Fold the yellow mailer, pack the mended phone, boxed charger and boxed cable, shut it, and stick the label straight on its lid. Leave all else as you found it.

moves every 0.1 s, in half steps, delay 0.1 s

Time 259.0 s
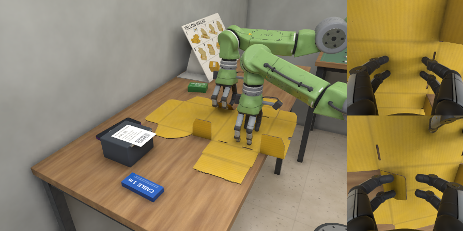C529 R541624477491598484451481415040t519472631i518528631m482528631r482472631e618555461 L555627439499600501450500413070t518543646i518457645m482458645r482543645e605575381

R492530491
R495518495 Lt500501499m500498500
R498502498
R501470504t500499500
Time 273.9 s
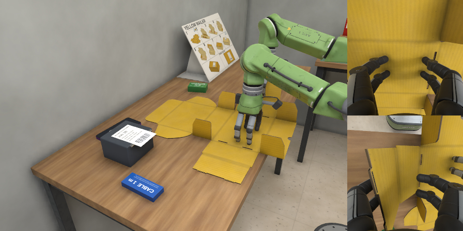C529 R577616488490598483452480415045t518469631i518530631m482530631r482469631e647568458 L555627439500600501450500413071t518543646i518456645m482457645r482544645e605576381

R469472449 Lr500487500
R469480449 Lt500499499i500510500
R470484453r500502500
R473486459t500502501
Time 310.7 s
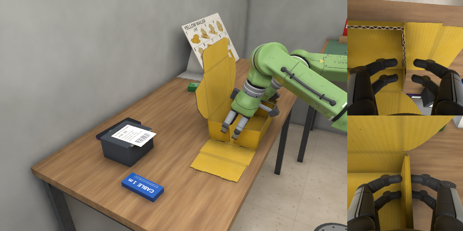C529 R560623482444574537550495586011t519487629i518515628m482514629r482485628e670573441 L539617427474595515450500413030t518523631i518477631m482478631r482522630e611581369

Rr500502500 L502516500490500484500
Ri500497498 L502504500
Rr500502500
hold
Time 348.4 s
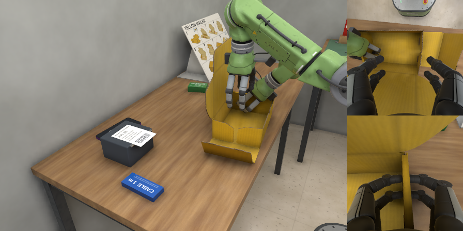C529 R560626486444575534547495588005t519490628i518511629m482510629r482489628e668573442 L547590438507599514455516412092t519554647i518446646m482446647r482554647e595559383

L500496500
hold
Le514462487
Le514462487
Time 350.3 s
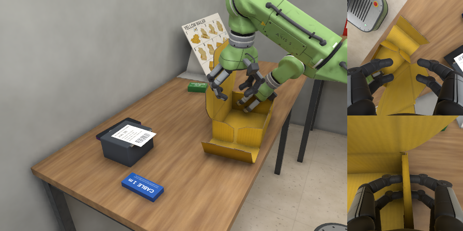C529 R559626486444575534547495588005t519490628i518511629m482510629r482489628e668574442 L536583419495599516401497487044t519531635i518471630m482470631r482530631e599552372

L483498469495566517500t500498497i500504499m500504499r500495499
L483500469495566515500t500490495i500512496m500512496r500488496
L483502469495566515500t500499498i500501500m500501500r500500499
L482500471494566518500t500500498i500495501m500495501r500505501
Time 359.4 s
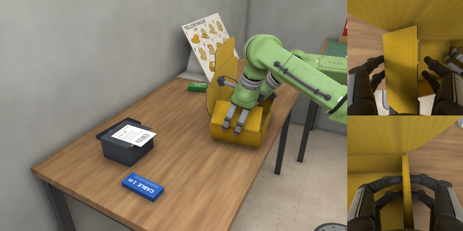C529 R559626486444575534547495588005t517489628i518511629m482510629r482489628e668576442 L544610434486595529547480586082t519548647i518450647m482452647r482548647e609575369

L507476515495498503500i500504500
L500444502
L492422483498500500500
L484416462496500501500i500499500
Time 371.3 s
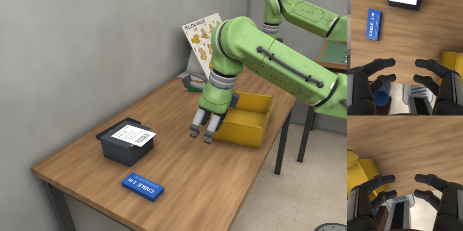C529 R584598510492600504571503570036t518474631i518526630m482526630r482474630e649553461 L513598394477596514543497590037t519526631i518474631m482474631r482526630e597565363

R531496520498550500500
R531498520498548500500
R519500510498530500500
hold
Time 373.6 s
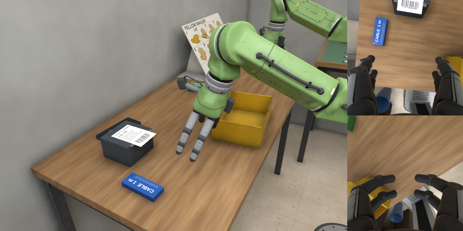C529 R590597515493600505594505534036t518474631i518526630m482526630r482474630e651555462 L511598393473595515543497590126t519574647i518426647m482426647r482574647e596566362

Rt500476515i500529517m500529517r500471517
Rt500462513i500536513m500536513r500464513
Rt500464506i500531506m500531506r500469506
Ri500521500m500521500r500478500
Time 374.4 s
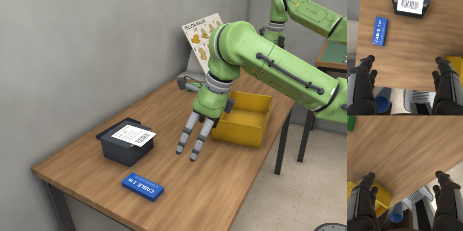C529 R590597515493600505594505534126t518426647i518574647m482574647r482426647e651555462 L511598393473595515543497590126t519574647i518426647m482426646r482574647e596566362

B508501499
B517502498
B526502497
B535503497
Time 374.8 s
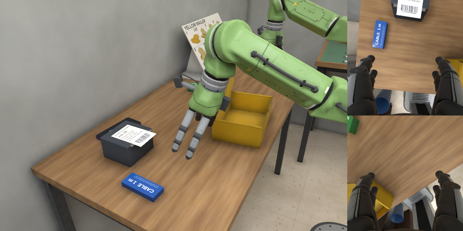C529 R587597517492600505594506534126t518426647i518574647m482574647r482426647e648555464 L507597395473595516543497590126t519574647i518426647m482426646r482574647e593566364

B542504496
B547505496
B550505495
B553505495
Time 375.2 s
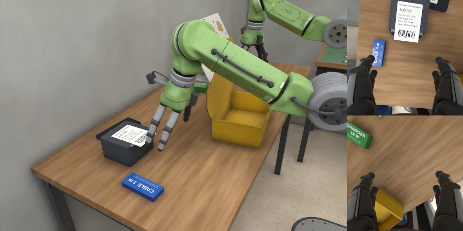C529 R571598526493600505594505533126t518426647i518574647m482574647r482426647e633555471 L489598405474595516544498590126t519574647i518426647m482426646r482574647e577566372

B554504494
B553504495
B551505495
B547505495
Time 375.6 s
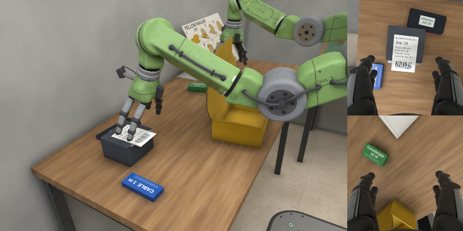C529 R552597537493600505595505531126t518426647i518574647m482574647r482426647e613555482 L468598418474595516546497589126t519574647i518426647m482426646r482574647e556566383

B542504496
B535503497
B528503497
B520502498
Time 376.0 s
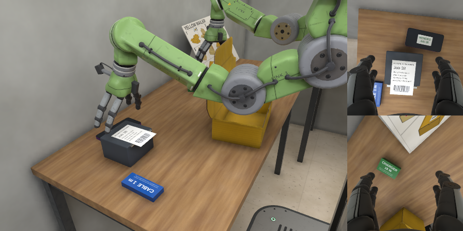C529 R537598546493600505595505530126t518426647i518574647m482574647r482426647e597555490 L453598427474595517547497588126t519574647i518426647m482426646r482574647e539566392

B511501499
hold
hold
hold
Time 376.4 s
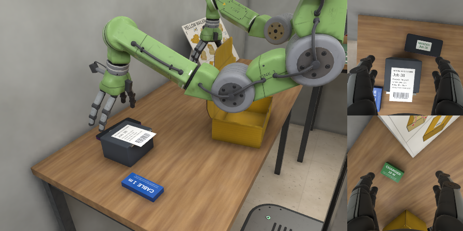C529 R534597548493600505595505530126t518426647i518574647m482574647r482426647e593555492 L449598430474595517547497588126t519574647i518426647m482426646r482574647e534566395

hold
hold
hold
hold
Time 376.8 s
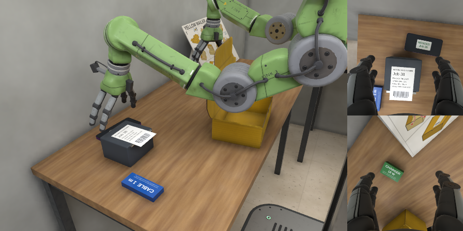C529 R535597548493600505595505530126t518426647i518574647m482574647r482426647e593555492 L449598429474595517547497588126t519574647i518426647m482426646r482574647e534566395

hold
hold
hold
L480502533502474489500t500495500i500505500m500506500r500495500
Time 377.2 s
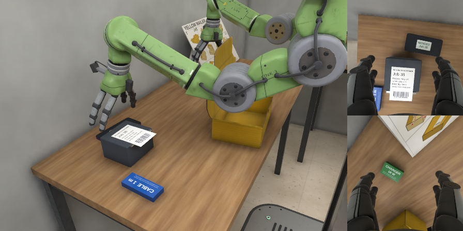C529 R535597547493600505595505530126t518426647i518574647m482574647r482426647e593555492 L450597429474595517547497588126t519574647i518426647m482426646r482574647e534566395

L457504566506446478500t500490500i500511500m500511500r500489500
L449504576505430476500t500489500i500511500m500512500r500489500
L454506573506426478500t500491499i500510499m500512500r500489499
L466508573504424481500t500493499i500509499m500505500r500491499
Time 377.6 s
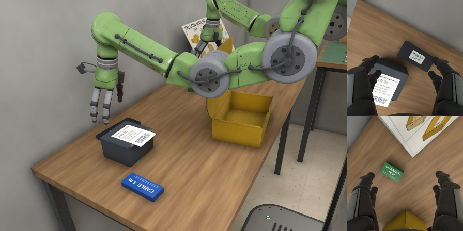C529 R534597548493600505595505530126t518426647i518574647m482574647r482426647e592555492 L441599442483598511508491599110t519563647i518437647m482438647r482563647e521560403

L478514570503422483500t500494500i500504500m500505500r500496500
L505526562501422484500t500499500m500502500r500498500
L531538551499422484500t500501501i500508501m500510501r500492501
L553546538497428486500t500502500i500502500m500502500r500498500
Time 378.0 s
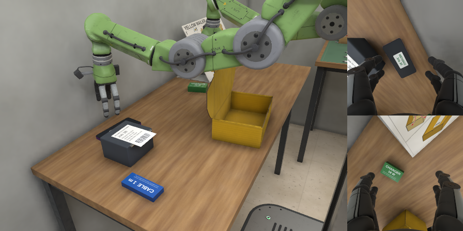C529 R535597548493600505595505530126t518426647i518574647m482574647r482426647e593555492 L439604457493600504451493587099t519557647i518443647m482444647r482556647e510552415

L559546526496438489500t499500500i500500499r500499500
L541530512496462493500t500494500i500504500m500504500r500496500
L519510502499484496500t500496500i500499500m500498500r500502500
Li500499500
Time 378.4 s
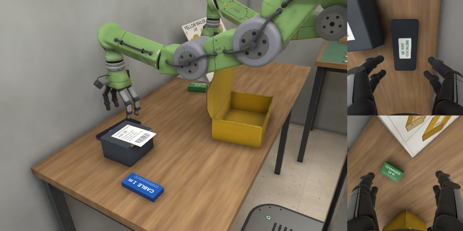C529 R535597548493600505595505530126t518426647i518574647m482574647r482426647e593555492 L448612462499600500422500563092t518555647i518447647m482448647r482552647e513555419

hold
hold
hold
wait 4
L494526493
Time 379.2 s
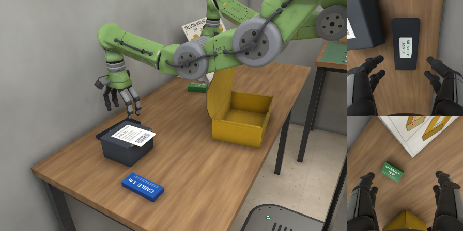C529 R535597548493600505595505530126t518426647i518574647m482574647r482426647e593555492 L448612462500600500422500562093t518554647i518445647m482445647r482555647e513555419

L487552488500498500500
L492560489
L497552496
L502540498
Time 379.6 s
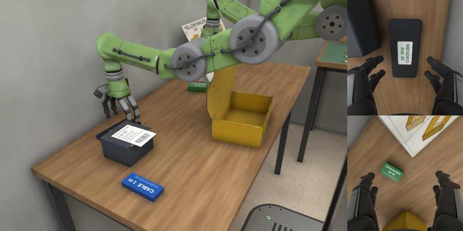C529 R535597548493600505595505530126t518426647i518574647m482574647r482426647e593555492 L447621460500600500421501562093t518554647i518445647m482445647r482555647e512556419

L502524498
L502510498
L502502498
hold
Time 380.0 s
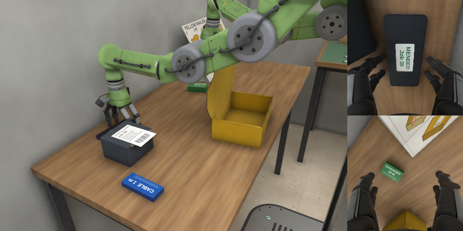C529 R535597548493600505595505530126t518426647i518574647m482574647r482426647e593555492 L447627460500600500421500562093t518554647i518445647m482445647r482555647e511557419

hold
Lt500497500i500503500m500502500r500498500
Lt500492500i500508500m500508500r500492500
Lt500488500i500512500m500511500r500489500
Li500512500m500511500r500489500
Li500505500m500510500r500496500
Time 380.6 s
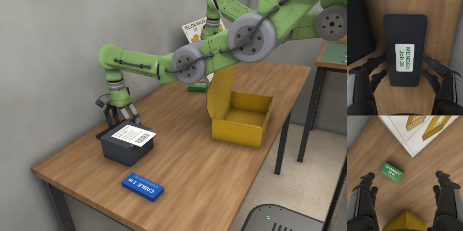C529 R535597548493600505595505530126t518426647i518574647m482574647r482426647e593555492 L446628460500600500421500562079t518547647i518452647m482451647r482549647e512557418

Lt500508500i500499500m500500499
Lt500498500i500513499m500512499r500487499
Lt500487499i500527496m500525496r500473496
Lt500477497i500537492m500536492r500463492
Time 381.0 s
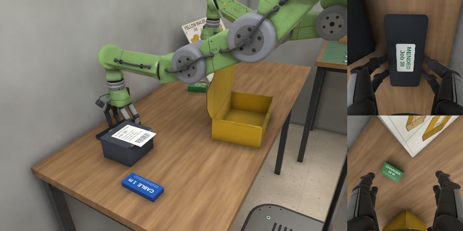C529 R535597548493600505595505530126t518426647i518574647m482574647r482426647e593555492 L447628460500600500421500562076t518548647i518456647m482456646r482545647e512557418

Li500534492r500462491
Lm500533492
L502492500
L502484500
L502468498502500500500
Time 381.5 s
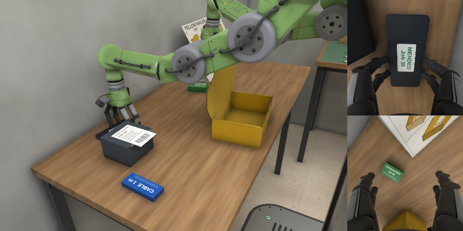C529 R535597548493600505595505530126t518426647i518574647m482574647r482426647e593555492 L447627460500600500421500562070t518545647i518459647m482459646r482545647e512557419

L504452497
L511418494500500500500
L526392488
L548406484500500502500
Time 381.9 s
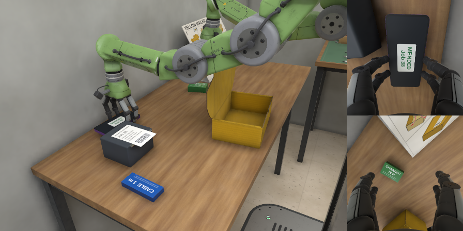C529 R535597548493600505595505530126t518426647i518574647m482574647r482426647e593555492 L447617460500600501421500562070t518545647i518459647m482459646r482545647e513557418

L567434480503500504500
L577450478503500505500
L574454480
L547472488500500502500
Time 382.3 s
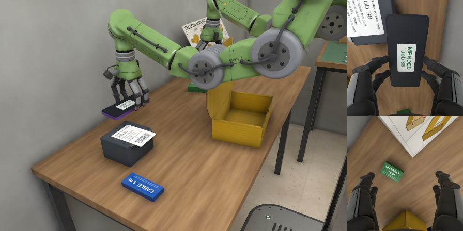C529 R535597548493600505595505530126t518426647i518574647m482574647r482426647e593555492 L460600456496600503421495561070t518545647i518459647m482459646r482545647e524560412

L517490494
hold
hold
hold
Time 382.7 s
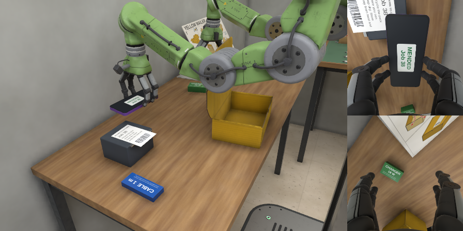C529 R535597548493600505595505530126t518426647i518574647m482574647r482426647e592555492 L466597454495600503421494561070t518545647i518459647m482459646r482545647e528561410

hold
B496501502
B484505507
B469509514
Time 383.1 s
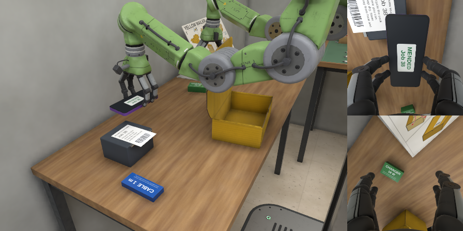C529 R535598547493600505595505530126t518426647i518574647m482574647r482426647e593555492 L466597454495600503421495561070t518545647i518459647m482459646r482545647e528561410

B458512519
B454513521
B458512519
B470509513
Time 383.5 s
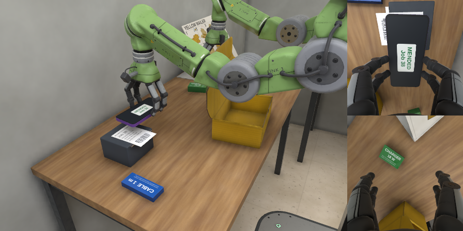C529 R540597530492600505593506535126t518426647i518574647m482574647r482426647e601555478 L476597434495600503418494557070t518545647i518459647m482459646r482545647e541561393

B486504506
L489506515
hold
hold
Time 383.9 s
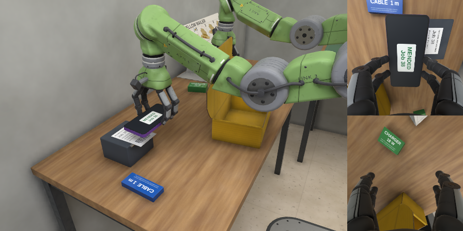C529 R543597522492600505593505537126t518426647i518574647m482574647r482426647e604555472 L481597424495600503417494555070t518545647i518459647m482459646r482545647e546560385

L507496494500500500500
hold
L507492492
hold
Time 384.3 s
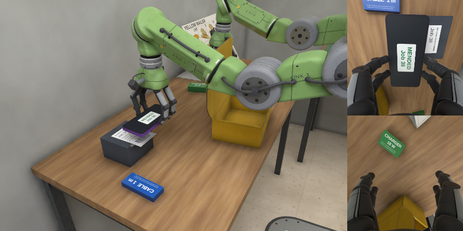C529 R542597523492600504593505537126t518426647i518574647m482574647r482426647e604555472 L481598425496600503417495555070t518545647i518459647m482459646r482545647e546561386

hold
hold
L550500483500496500500
L600500463500494500500
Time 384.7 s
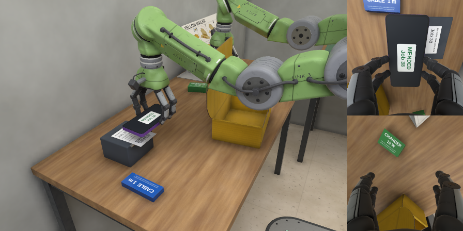C529 R542598523493600504593505537126t518426647i518574647m482574647r482426647e604555472 L480597425496600503417495555070t518545647i518459647m482459646r482545647e546560386

L617500445500492498500
L611500436500490498500
L604506433499490496500
L601508436497490496500
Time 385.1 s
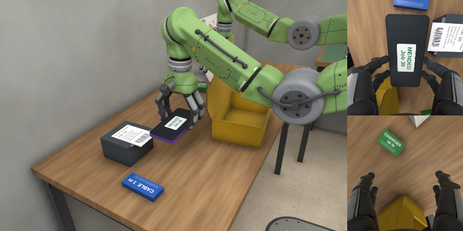C529 R543597523492600504593505537126t518426647i518574647m482574647r482426647e604555472 L502598415495600503414494550070t518545647i518459647m482459646r482545647e565565375

L606508449497490496500
L609506473497490496500
L598504520
L582502569499498496500
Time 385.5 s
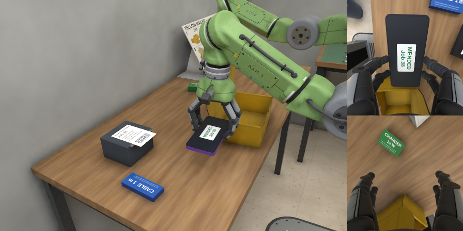C529 R542597523493600504593505537126t518426647i518574647m482574647r482426647e604555472 L525599405496600502410496544070t518545647i518459647m482459646r482545647e585567362

L566502599
L556500611499500496500
L552498612
L552498612500500498500
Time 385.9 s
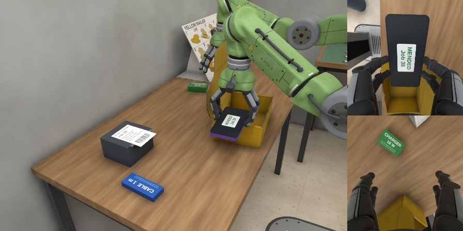C529 R542597523493600504593505537126t518426647i518574647m482574647r482426647e604555472 L540600423498600501410498543070t518545647i518459647m482459646r482545647e583567365

L554496611
L554496611502500498500
L551496608
L545496599502500498500
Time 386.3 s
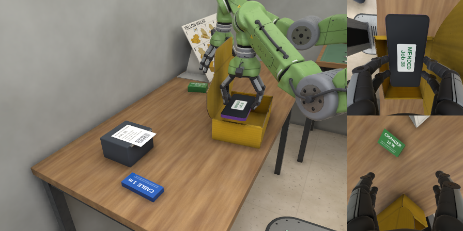C529 R542597523493600504593505537126t518426647i518574647m482574647r482426647e604555472 L550600447499600499410499543070t518545647i518459647m482459646r482545647e578565381

L530496565
L514496526
L505496503
hold
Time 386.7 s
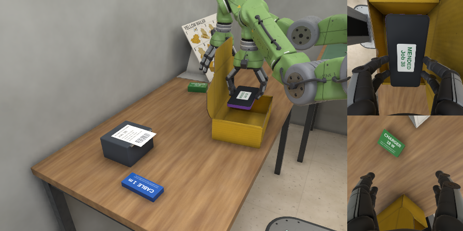C529 R542598523493600504593505537126t518426647i518574647m482574647r482426647e604555472 L557600462500600499410500543070t518545647i518459647m482459646r482545646e576565393

hold
hold
L502522498500498500500e501510494
L501550494500496500500
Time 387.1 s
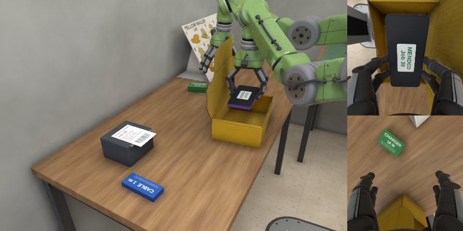C529 R542597523492600504593505537126t518426647i518574647m482574647r482426647e604555472 L557600462500600500410500543070t518545647i518459647m482459646r482545646e576565393

L501578494
L501590496e504538481
Re498496500 L501584496e505528483
L502564498
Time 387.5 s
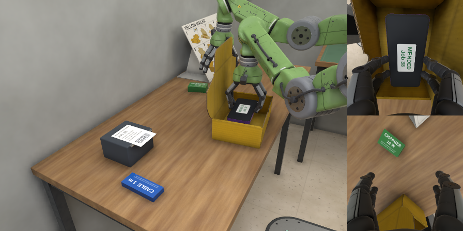C529 R542597523492600504593505537126t518426647i518574647m482574647r482426647e604555472 L557615462500600499409500541070t518545647i518459647m482459646r482545646e577573390

L502540498
L502522498
L502512498
L502506498
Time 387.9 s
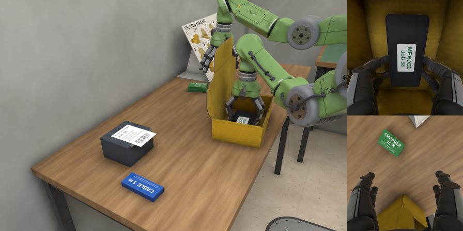C529 R542597523493600504593505537126t518426647i518574647m482574647r482426647e604555472 L557626461500600500409500541070t518545647i518459647m482459646r482545646e578576388

hold
hold
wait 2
L499500496
L499502496
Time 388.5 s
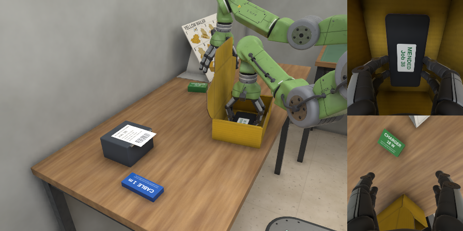C529 R542597523492600504593505537126t518426647i518574647m482574647r482426647e604555472 L557627461500600500409500541070t518545647i518459647m482459646r482545646e578577388

hold
hold
L500498498
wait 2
L502498498
R491504506500508500500t500505500i500495500m500495500r500505500 L502500498t500488499i500521497m500520497r500477497
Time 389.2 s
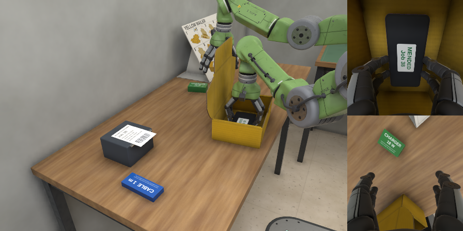C529 R542597523492600504593505537126t518426647i518574647m482574647r482426647e604555472 L557627461500600500409500541070t518545647i518459647m482459646r482545646e578577388

R463522526495530497500t500510500i500490500m500490500r500510500 Lt500498500i500504500m500504500r500496500
R440536543493548495500t500511500i500489500m500489500r500511500 L502500498t500501500i500499500m500499500r500501500
R429540552495558495500t500509499i500491499m500491499r500509499 L502492498t500501500i500498500m500499500r500501500
R427540552495560497500t500501500i500495501m500495501r500505501 L502474498t500502500i500498500m500498500r500501500
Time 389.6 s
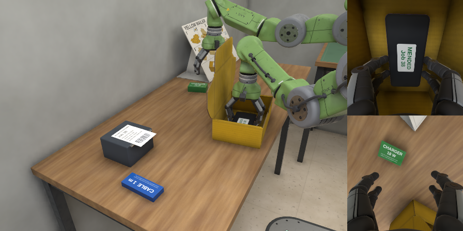C529 R533603530496600502599503513110t518437647i518563647m482563647r482437647e596554479 L557627461500600500409500541074t518547647i518457647m482457647r482547647e578577388

R429540552497558496500t500494500i500500499m500500499r500500499 L500440498t500502500i500498500m500498500r500502500
R443532541499548496500t500499500i500499500m500499500r500501500 L501410496t500504500i500494500m500493500r500503500
R469514519500526500500t500503499 L504394489t500502500i500494500
Rt500505500 L503402487
